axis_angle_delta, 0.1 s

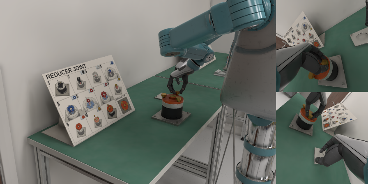R 528 -146 104, 0 0 -100, 25 97 0, 10, tips 16 29 124, 15 65 126, 7 43 74. L 419 22 120, 0 1 -100, -74 -68 0, 17, tips 15 -30 124, 24 -63 125, 6 -62 125. Base. Camera -363 1022 589, 68 -64 -36, -68 -73 3

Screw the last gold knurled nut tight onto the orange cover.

right position: 0.0 0.0 0.0; gripper: 1.1; thumb: 0.0 -0.1 0.0; index: 0.0 0.1 -0.1; middle: 0.0 0.0 0.0
left position: 0.1 0.0 0.1; rotation: 0.00 0.00 -1.00 27.5; gripper: 0.2; thumb: 0.2 -1.5 -0.5; index: -0.1 0.8 -0.2; middle: 0.0 0.6 -0.3
base: 0.0 0.0 0.0
